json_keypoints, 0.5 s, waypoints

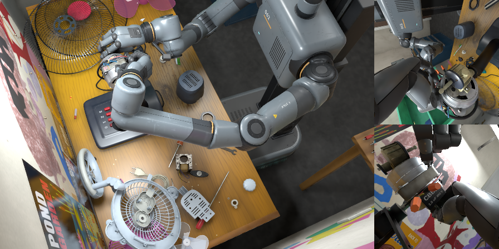R 678 -88 394, 84 -8 -54, 54 18 82, 0, tips 15 43 123, 24 48 124, 6 48 121, -14 43 56. L 624 -3 441, 36 -80 -49, 93 25 28, 4, tips 17 -31 108, 25 -61 109, 6 -44 75, -13 -40 66. Base. Camera 675 587 1384, -16 -35 -93, -94 33 4
{"right": {"points": [577.0, -78.3, 459.0, 672.2, -89.4, 386.1, 683.1, -85.9, 402.5], "thumb": [15.0, 42.8, 122.6], "index": [23.6, 48.2, 124.1], "middle": [5.6, 47.5, 121.3], "ring": [-13.6, 43.2, 56.2]}, "left": {"points": [580.3, 92.7, 498.9, 635.1, 0.4, 444.0, 612.4, -5.8, 437.2], "thumb": [17.3, -31.4, 107.5], "index": [25.2, -60.9, 109.2], "middle": [5.6, -43.9, 75.0], "ring": [-13.1, -40.1, 66.5]}, "base": [0.0, 0.0, 0.000]}

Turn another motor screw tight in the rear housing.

{"right": {"points": [575.6, -78.0, 459.6, 670.9, -89.0, 386.9, 681.8, -85.3, 403.4], "thumb": [20.0, 69.1, 110.3], "index": [21.6, 24.4, 110.8], "middle": [5.6, 39.7, 116.1], "ring": [-13.4, 42.6, 56.5]}, "left": {"points": [589.1, 96.2, 493.8, 634.3, -2.8, 442.4, 615.1, -7.4, 438.2], "thumb": [17.3, -37.4, 107.5], "index": [24.9, -52.7, 109.3], "middle": [5.6, -43.5, 74.4], "ring": [-13.3, -40.0, 66.6]}, "base": [-0.1, 0.0, 0.000]}
